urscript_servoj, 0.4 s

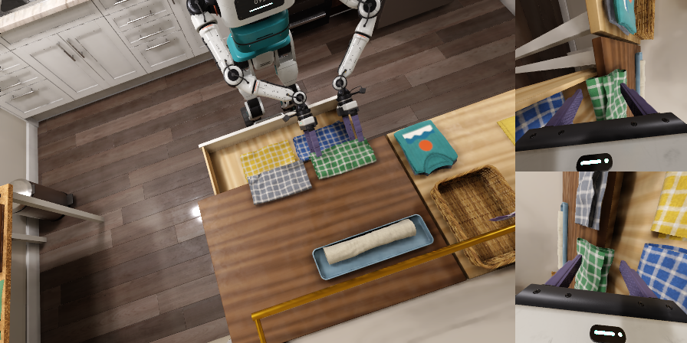R joints 59 -4 -88 52 -2 -57 -1, 699 39 795, 87 0 -49, -49 0 -87, 92. L joints 78 35 -118 81 1 -42 21, 697 234 796, 86 0 -50, 50 0 86, 92. Torso joints 345. Base. Camera 1152 -217 1976, -37 -2 -93, 30 94 -14
servoj([1.0305, -0.0734, -1.5408, 0.9108, -0.0304, -0.9887, -0.0133]) # right
rq_move(72) # right
servoj([1.3532, 0.6189, -2.0532, 1.4187, 0.0218, -0.7409, 0.3711]) # left
rq_move(72) # left
set_torso([0.345])
set_base([0.000, 0.000, 0.0000])

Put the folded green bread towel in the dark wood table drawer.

servoj([1.0536, -0.1591, -1.5205, 0.6937, -0.0111, -0.8579, -0.0423]) # right
rq_move(78) # right
servoj([1.3479, 0.5555, -2.0459, 1.2711, 0.0556, -0.6450, 0.3504]) # left
rq_move(104) # left
set_torso([0.346])
